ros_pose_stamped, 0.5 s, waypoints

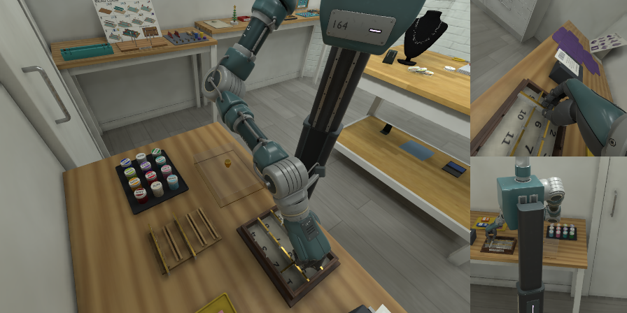R 448 128 55, -2 0 -100, 37 93 -1, 0, tips 15 40 124, 24 54 126, 6 54 126, -10 40 63, -21 38 55. Base. Camera 735 96 586, -61 -38 -69, -56 83 4
pose: {position: {x: 0.4480, y: 0.1283, z: 0.0549}, orientation: {x: -0.187, y: -0.982, z: 0.003, w: 0.008}}
gripper: {position: 0.0000}
thumb: {thumb_x: 0.0148, thumb_y: 0.0401, thumb_z: 0.1241}
index: {index_x: 0.0239, index_y: 0.0545, index_z: 0.1256}
middle: {middle_x: 0.0060, middle_y: 0.0541, middle_z: 0.1261}
ring: {ring_x: -0.0098, ring_y: 0.0400, ring_z: 0.0628}
little: {little_x: -0.0208, little_y: 0.0381, little_z: 0.0548}
base: {forward: 0.0000, left: 0.0000, turn_left: 0.000}

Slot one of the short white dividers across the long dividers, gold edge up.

pose: {position: {x: 0.4485, y: 0.1256, z: 0.0513}, orientation: {x: -0.191, y: -0.981, z: -0.030, w: 0.005}}
thumb: {thumb_x: 0.0170, thumb_y: 0.0540, thumb_z: 0.1187}
index: {index_x: 0.0220, index_y: 0.0486, index_z: 0.1227}
middle: {middle_x: 0.0053, middle_y: 0.0468, middle_z: 0.1223}
ring: {ring_x: -0.0100, ring_y: 0.0402, ring_z: 0.0631}
little: {little_x: -0.0196, little_y: 0.0378, little_z: 0.0550}
